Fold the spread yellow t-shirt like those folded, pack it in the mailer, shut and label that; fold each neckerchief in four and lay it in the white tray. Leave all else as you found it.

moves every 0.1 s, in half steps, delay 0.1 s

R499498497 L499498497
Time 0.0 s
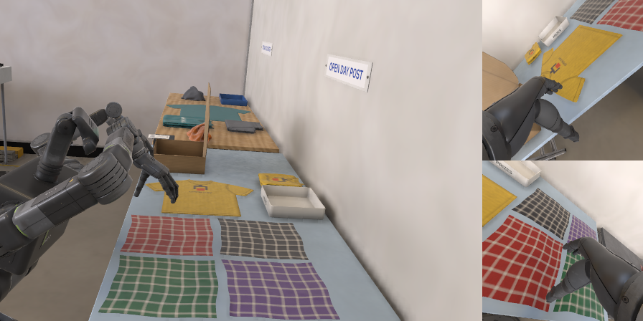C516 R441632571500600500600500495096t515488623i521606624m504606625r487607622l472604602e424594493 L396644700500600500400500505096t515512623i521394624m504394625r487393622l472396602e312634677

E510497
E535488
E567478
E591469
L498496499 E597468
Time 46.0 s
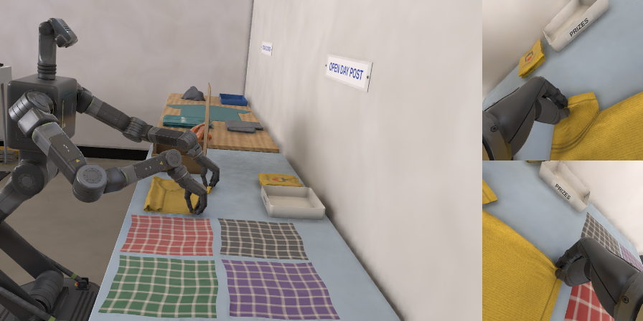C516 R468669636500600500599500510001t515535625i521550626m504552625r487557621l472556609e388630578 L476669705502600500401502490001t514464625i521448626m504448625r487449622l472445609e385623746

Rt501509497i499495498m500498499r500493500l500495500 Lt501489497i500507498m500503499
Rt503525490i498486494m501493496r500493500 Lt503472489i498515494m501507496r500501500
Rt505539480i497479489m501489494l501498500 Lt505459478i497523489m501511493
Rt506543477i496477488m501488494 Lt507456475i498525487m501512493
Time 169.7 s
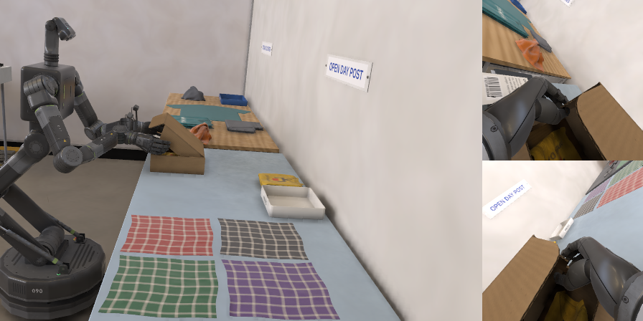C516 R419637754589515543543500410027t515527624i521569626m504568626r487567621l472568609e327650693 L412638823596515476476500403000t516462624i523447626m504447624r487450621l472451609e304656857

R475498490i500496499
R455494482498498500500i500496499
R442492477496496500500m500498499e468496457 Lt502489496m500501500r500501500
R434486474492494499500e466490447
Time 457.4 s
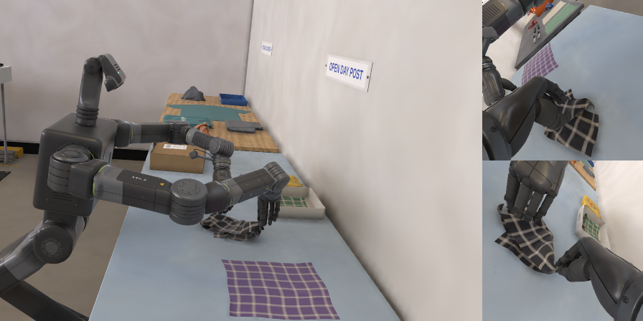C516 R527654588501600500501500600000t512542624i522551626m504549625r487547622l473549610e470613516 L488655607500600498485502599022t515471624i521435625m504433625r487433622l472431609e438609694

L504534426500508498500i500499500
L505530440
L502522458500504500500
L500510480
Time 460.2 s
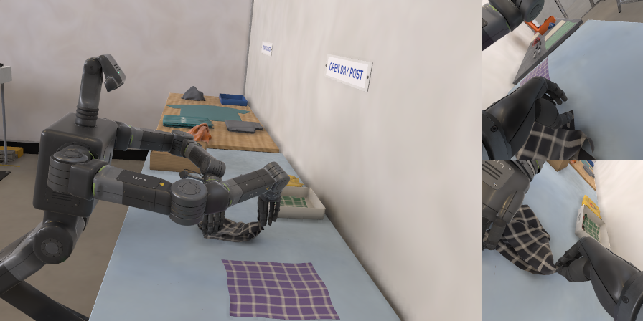C516 R527654588501600500501500600000t512542624i522551626m504549625r487547622l473549610e470613516 L482665586502598483490517598025t516473625i521433625m504434625r487433622l472431609e443619686

hold
L500504502510510501500
L502508504518520502500
L505512506524526500500
L505512508522524498500
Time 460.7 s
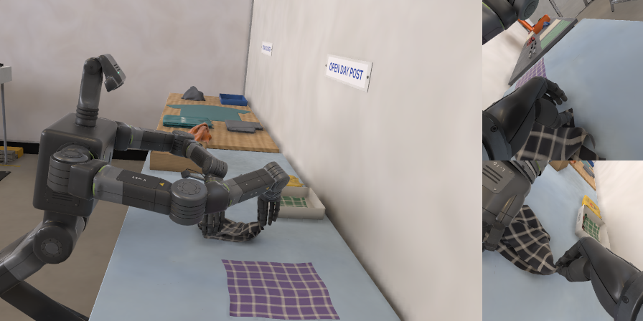C516 R527654588501600500501500600000t512542624i522551626m504549625r487547622l473549610e470613516 L482666587500599488496512599024t515473625i521433625m504434625r487433622l472431609e445618683

L501514506514516499500
L500512502
L498510502502500500500
hold
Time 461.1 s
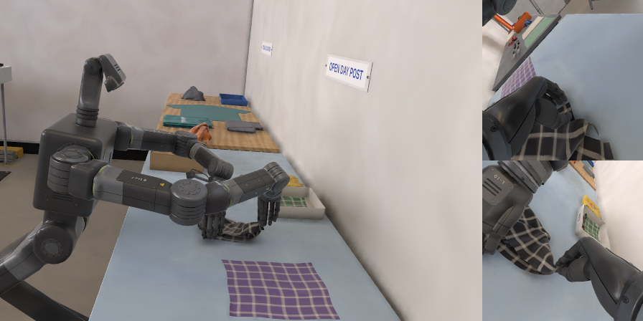C516 R527654588501600500501500600000t512542624i522551626m504549625r487547622l473549610e470613515 L483669588500600499508501600024t515473625i521433625m504434625r487433622l472431609e448617679

L498504500
Lt500501500
hold
Lt500495500i500505500m500505500r500506500l500505500
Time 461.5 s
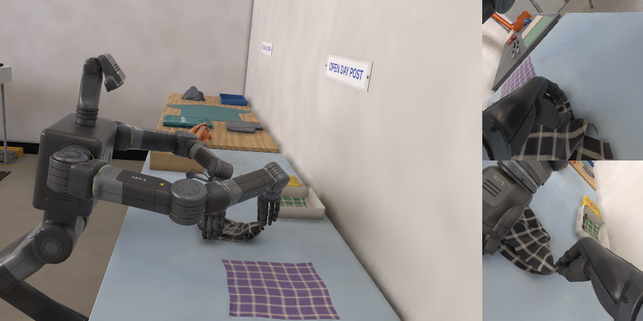C516 R527654588501600500501500600000t512542624i522551626m504549625r487547622l473549610e471613516 L483669588500600499507501600024t515472625i521433625m504434625r487433622l472431609e448617679

hold
Lt500495500i500505500m500505500r500506500l500505500
Lt500494500i500505500m500505500r500506500l500505500
Lt500494500i500505500m500505500r500506500l500505500
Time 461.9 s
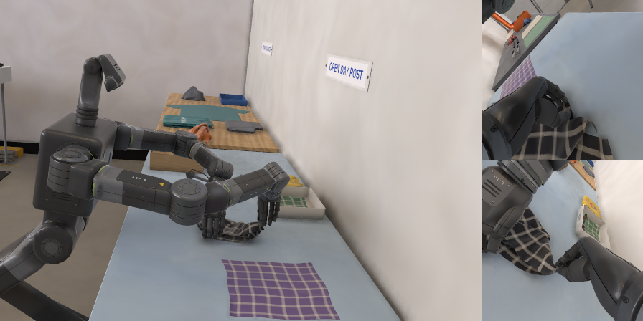C516 R527654588501600500501500600000t512542624i522551626m504549625r487547622l473549610e471613516 L483669589500600499507501600015t515469625i521439625m504439625r487439622l472436609e448617679

Lt500494500i500505500m500505500r500506500l500505500
Lt500493499i500505500m500505500r500506500l500505500
Lt500493499i500505500m500505500r500506500l500505500
Lt500493500i500506500m500506500r500506499l501505500
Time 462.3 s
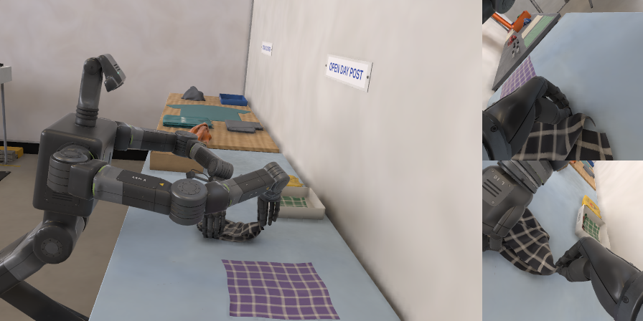C516 R527654588501600500501500600000t512542624i522551626m504549625r487547622l473549610e471613516 L483669588500600499507501600002t515463625i521445626m504446626r487447622l472443609e448617679

Li500506499m500505500r500505499l501505500
Lt500493499i500507498m500505499l500505500
Lt500495498i499504498m500502499l500504500
Lt501490497i499507498m500503499
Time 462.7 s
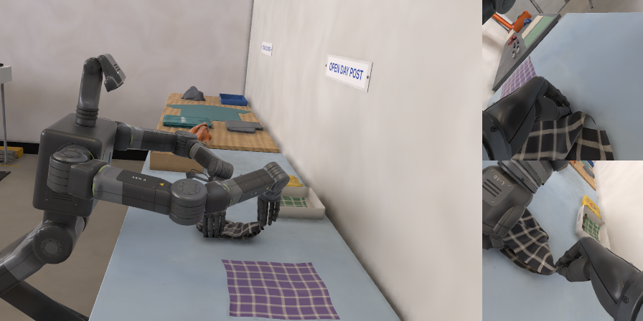C516 R527654588501600500501500600000t512542624i522551626m504549625r487547622l473549610e471613516 L483669588500600499507501600000t515461626i522448626m504450626r487453621l472449609e448617679

Lt501487495i499508497m500503498
Lt501487496
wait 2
R496494500 L494492499500498500500t501484494i499510496m501504498e500490502
R496490500500498500500 L490480497500496500500t502481493i498512496m501505498
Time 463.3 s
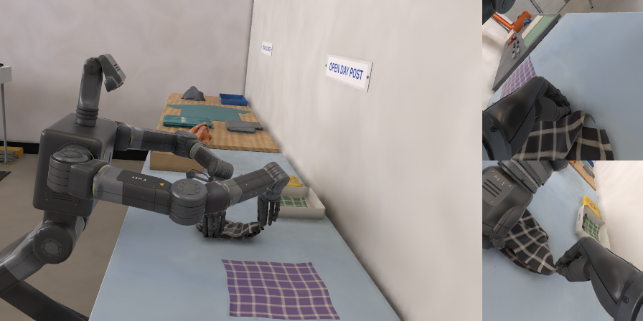C516 R527654588501600500501500600000t512542624i522551626m504549625r487547622l473549610e471613516 L483669588500600499507501600000t515460625i522448626m503450626r487453621l472451609e448617679

R496482502 L486462495500494500500
R494478501500498500500 L484450495500494500500
R492474501e502484500 L484442495500492498500
R492472499500498500500e502480500 L484444495500492500500
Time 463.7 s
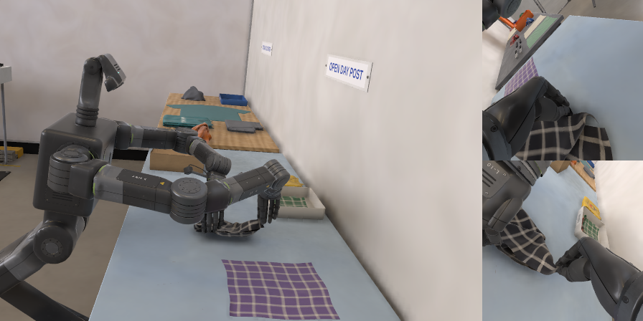C516 R527652588501600500500500600000t512542624i522551626m504549625r487547622l473549610e471612516 L481663588500600499504501600000t515459625i521448626m504451626r487453621l472451609e448613680

R494470499500498500500 L487444493500492500500
R494468499500496500500 L487446491500494500500
R496478500 L491464493500496500500
hold
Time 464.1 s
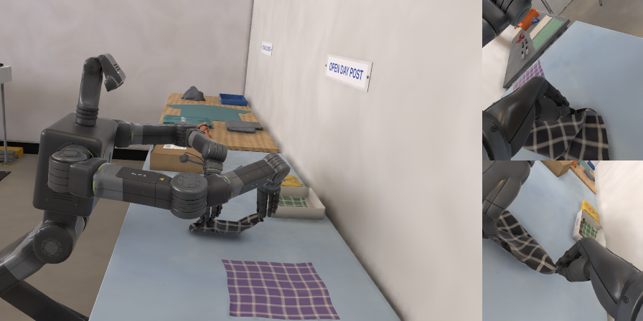C516 R526646588500600500498500600000t512542624i522551626m504549625r487547622l473549610e471608515 L479652586501600500499500600000t515459625i521448626m504451626r487453621l472451609e448607681

L498498500
hold
hold
hold
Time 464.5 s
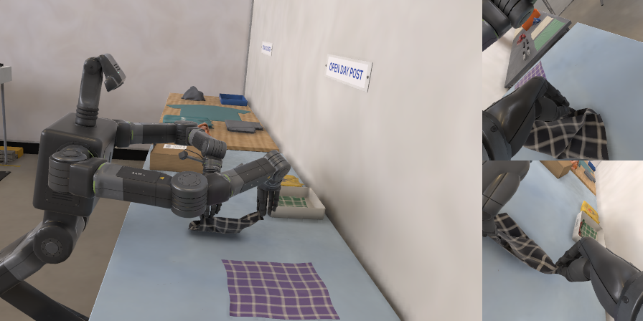C516 R526645588500600500497500600000t512542624i522551626m504549625r487547622l473549610e471608516 L478651586500600500498500600000t515459625i521448626m504451626r487453621l472451609e448606681

hold
R496498500
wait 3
R496482498 L494476497500496500500
R494466496500498500500 L491456493500494500500e502468498
R493454493500496500500 L489442489500494500500
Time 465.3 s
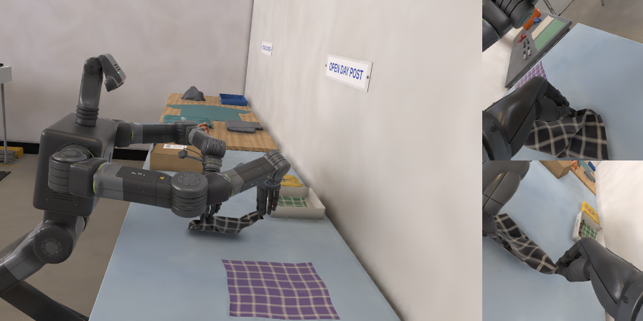C516 R526644588500600500498500600000t512542624i522551626m504549625r487547622l473549610e471607515 L478648586500600500497500600000t515459625i521448626m504451626r487453621l472451609e448606681

R493456493500496500500 L489444489500494500500
R495454494500496500500 L489442489500492500500
R495454494500496500500 L491442489500492500500
R493452493 L491444487
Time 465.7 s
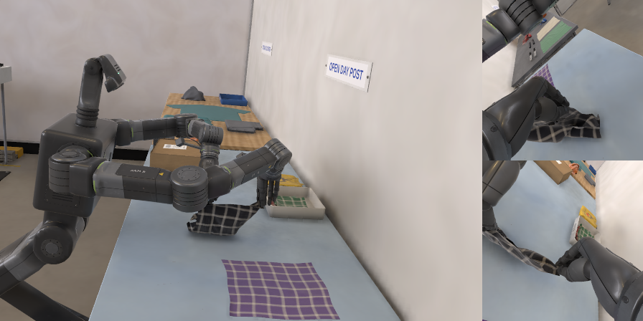C516 R525635587500600500495500600000t512542624i522551626m504549625r487547622l473549610e471603515 L476637584500600500492500600000t515459625i521448626m504451626r487453621l472451609e449598680

R493452491502498498500 L493444487498498500500
R495452490504500496500e497476490 L493444487496498500500
R495452488506500495500 L493446487496498500500
R495448488506500495500 L493444485496500500500
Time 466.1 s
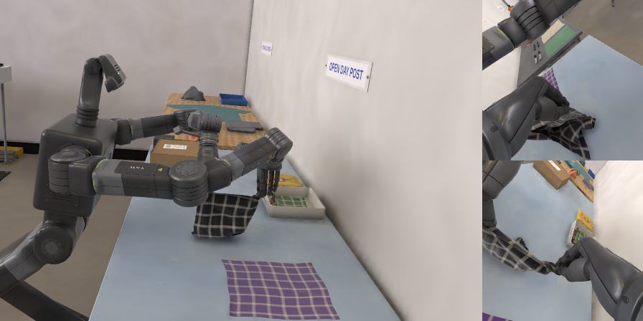C516 R524626585502600502494498600000t512542624i522551626m504549625r487547622l473549610e471599514 L475626581500600498490502599000t515459625i521448626m504451626r487453621l472451609e449593678

R493450485504500494500 L493446485494500499500e501476488
R495448486504500496500 L495444486494500499500e499474492
R495446486504500496500 L495444486494500499500
R495448484504500496500 L495446484496500500500
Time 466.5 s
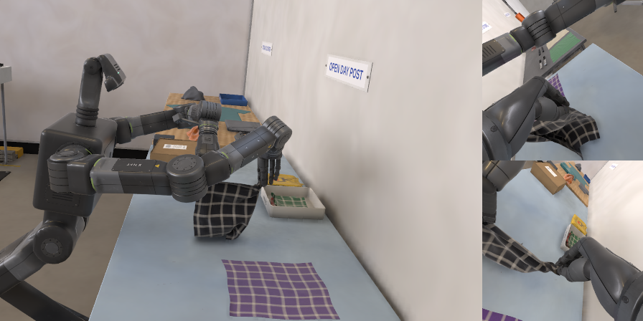C516 R524616583505600506494495600000t512542624i522551626m504549625r487547622l473549610e470595511 L474615578500600494490506599000t515459625i521448626m504451626r487453621l472451609e449588676

R496444482506500495500 L496446482496500500500
R496444482506500495500 L496446482496500500500
R496446482504500494500 L496448482494500499500
R495454486 L497456486
